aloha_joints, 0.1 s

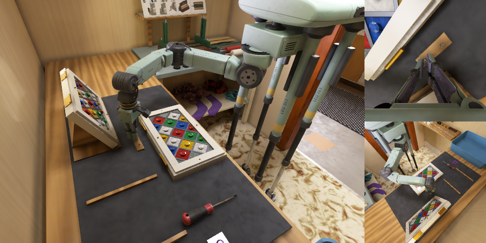R joints 56 94 -89 96 -86 91 -95, 754 -75 42, 0 0 -100, 71 71 0, 8. Torso joints 618. Base. Camera 887 592 622, -38 -69 -61, -89 46 3
[0.979, 1.636, -1.551, 1.673, -1.501, 1.585, -1.664, 0.06, 0.618, 0.000, 0.000, 0.000]

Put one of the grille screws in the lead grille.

[0.979, 1.645, -1.542, 1.671, -1.491, 1.594, -1.674, 0.00, 0.618, 0.000, 0.000, 0.000]
